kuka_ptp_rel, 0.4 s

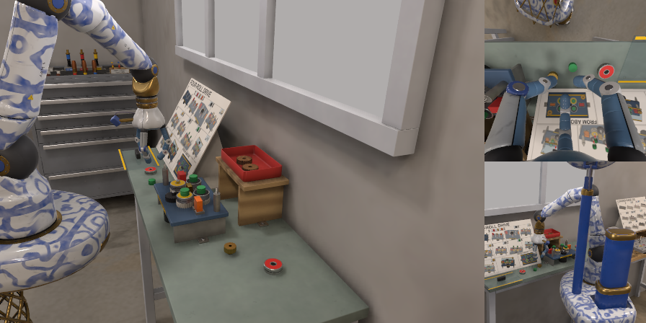R joints -7 16 51 119 -16 52 -15, 288 292 99, 1 -1 -100, 12 99 -1, 31, tips 0 -24 146, 20 12 146, -21 12 147. Torso joints 493. Base. Camera 567 -746 502, -1 93 -37, 100 2 2

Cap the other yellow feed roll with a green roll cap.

PTP_REL {A1 -7.74, A2 8.05, A3 -4.63, A4 1.94, A5 -8.88, A6 -7.20, A7 7.56}
GRIP(31.1)
